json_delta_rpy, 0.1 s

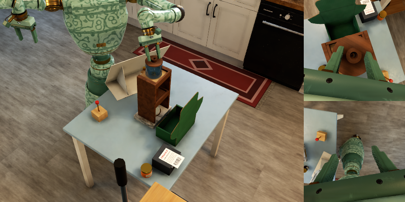R 377 -367 541, -2 0 -100, -48 -88 1, 72. L 551 237 443, 50 9 -86, 17 -98 0, 45. Base. Camera 1754 -96 1402, -67 18 -72, 25 97 1

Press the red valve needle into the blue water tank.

{"left": {"position": {"x": -1.4, "y": -4.2, "z": 12.9}}}
